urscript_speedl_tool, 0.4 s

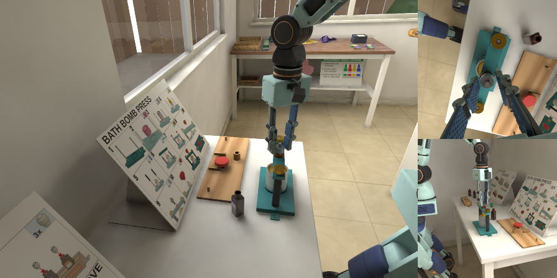R 170 368 589, 0 100 0, -95 0 -32, 35. Base. Camera 533, -3 50 86, 100 5 0

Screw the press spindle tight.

speedl(in_tool([-0.001, -0.003, 0.000, 0.00, 0.00, -0.01]), a=5)
rq_move(255)
set_base([0.000, 0.000, 0.000])
